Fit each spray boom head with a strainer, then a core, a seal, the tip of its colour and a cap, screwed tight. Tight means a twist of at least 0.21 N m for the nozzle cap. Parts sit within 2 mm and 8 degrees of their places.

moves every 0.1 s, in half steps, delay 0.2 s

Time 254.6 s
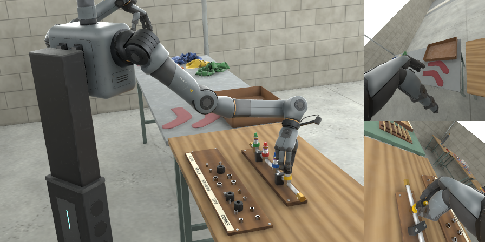C520 R584683630500600500445500417023t517526623i525565625m506567625r486543556e510619646 L445576800500600501439501420096t517513622i529394623m506393625r482393621e353576773

Rt500496500i500504500m500504500
Rt500492500i501510500m500506500r500499505
Rt500495500i501510499
Rt500498500i501505499r500499505
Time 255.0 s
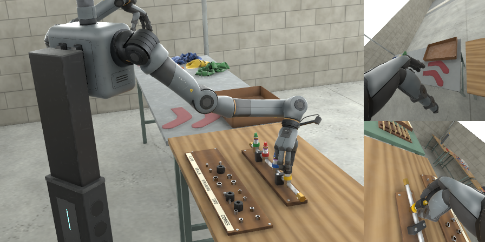C520 R584682631500600500445500417029t517523623i525568625m506569625r486543556e511619646 L445576800500600501439501420096t517513622i529394623m506393625r482393621e353576773

Rr500499505
Ri500498500r500499505
Rr500499504 L500500500
R501500497
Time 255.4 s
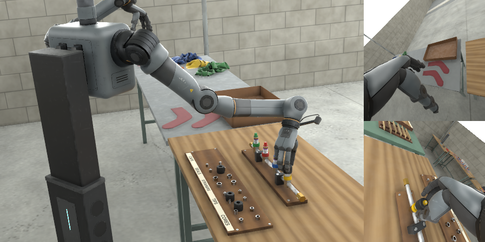C520 R584682631500600500445500417040t517519623i526576624m506574625r487542562e511619646 L445575800500600501439501420096t517513622i529394623m506393625r482393621e353576773

Rr500499501
R500500500500498500500
R500500500500462500500
R500500500500416500500e427564454
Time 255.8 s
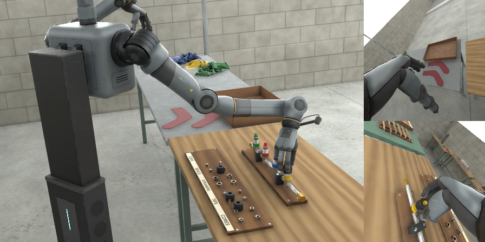C520 R584683630500600500445500417039t517519623i526575624m506574625r487541566e511619646 L445576800500600501439501420096t517513622i529394623m506393625r482393621e353576773

R496500501500394500500t499500500
R495500503500388500500
R497500502500386500500e417538406
R499500503500386500500
